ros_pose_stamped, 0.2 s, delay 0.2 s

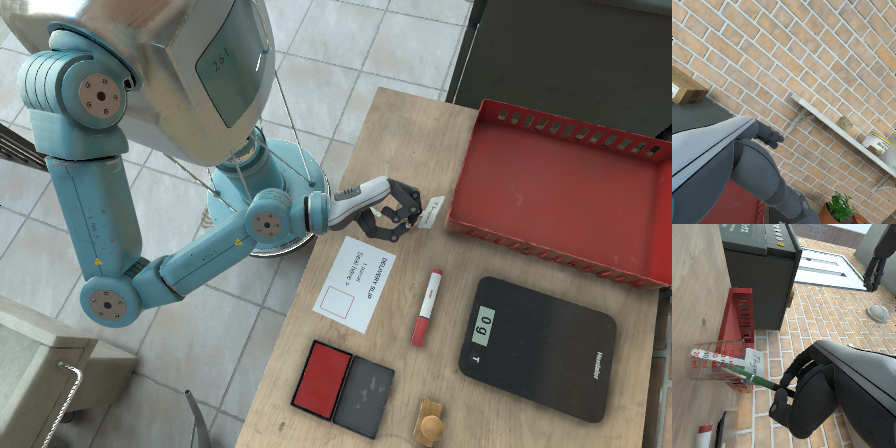R 560 -215 114, 88 -11 -47, 37 78 51, 0, tips 18 35 107, 19 54 108, 7 45 63. L 474 14 412, 35 -93 -15, -94 -35 -5, 96, tips 15 12 123, 21 -106 124, 4 -106 125. Camera 557 -419 679, -19 28 -94, 93 35 -9
right_pose: {position: {x: 0.5601, y: -0.2147, z: 0.1140}, orientation: {x: 0.308, y: 0.799, z: 0.123, w: 0.501}}
right_gripper: {position: 0.0000}
right_thumb: {thumb_x: 0.0179, thumb_y: 0.0352, thumb_z: 0.1067}
right_index: {index_x: 0.0193, index_y: 0.0543, index_z: 0.1081}
right_middle: {middle_x: 0.0067, middle_y: 0.0446, middle_z: 0.0634}
left_pose: {position: {x: 0.4739, y: 0.0144, z: 0.4121}, orientation: {x: 0.612, y: -0.446, z: 0.546, w: 0.358}}
left_gripper: {position: 0.0960}
left_thumb: {thumb_x: 0.0151, thumb_y: 0.0119, thumb_z: 0.1231}
left_index: {index_x: 0.0212, index_y: -0.1056, index_z: 0.1243}
left_middle: {middle_x: 0.0041, middle_y: -0.1061, middle_z: 0.1253}

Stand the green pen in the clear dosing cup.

right_pose: {position: {x: 0.5624, y: -0.2063, z: 0.0954}, orientation: {x: 0.308, y: 0.799, z: 0.123, w: 0.501}}
right_thumb: {thumb_x: 0.0184, thumb_y: 0.0372, thumb_z: 0.1052}
right_index: {index_x: 0.0193, index_y: 0.0523, index_z: 0.1066}
right_middle: {middle_x: 0.0067, middle_y: 0.0446, middle_z: 0.0633}
left_pose: {position: {x: 0.4738, y: 0.0144, z: 0.4121}, orientation: {x: 0.612, y: -0.446, z: 0.546, w: 0.358}}
